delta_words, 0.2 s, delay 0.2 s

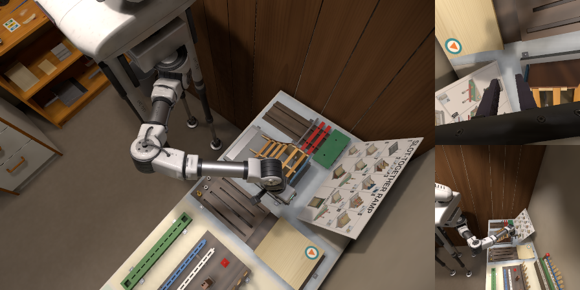R 139 966 206, 25 96 -14, -72 28 64, 27. Base. Camera 1106, -8 91 40, 100 9 0

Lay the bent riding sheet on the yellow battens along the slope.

R left 42 down 26 near 81 tipnear 8 tipright 6 B500500500
